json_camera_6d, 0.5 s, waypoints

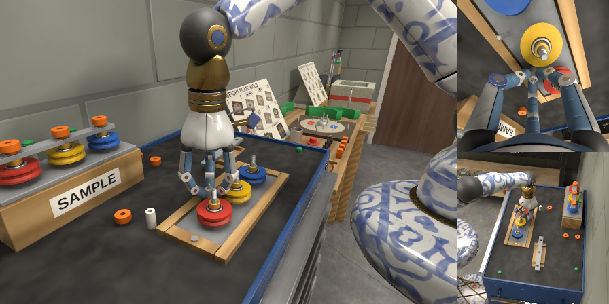R -35 66 476, -1 91 41, 0 41 -91, 11, tips 0 -13 147, 12 6 146, -12 6 146. Base. Camera 295, 1 -91 -41
{"arm": {"position": [-0.035, 0.066, 0.476], "rotation": [1.000, 0.012, 0.004, -0.001, 0.408, -0.913], "gripper": 0.011, "thumb": [0.000, -0.013, 0.147], "index": [0.012, 0.006, 0.146], "middle": [-0.012, 0.006, 0.146]}, "base": [0.000, 0.000, 0.000]}

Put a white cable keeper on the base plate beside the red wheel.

{"arm": {"position": [-0.035, 0.066, 0.475], "rotation": [0.999, -0.001, 0.032, 0.030, 0.408, -0.912], "gripper": 0.015, "thumb": [0.000, -0.014, 0.147], "index": [0.014, 0.008, 0.147], "middle": [-0.015, 0.008, 0.146]}, "base": [0.000, 0.000, 0.000]}
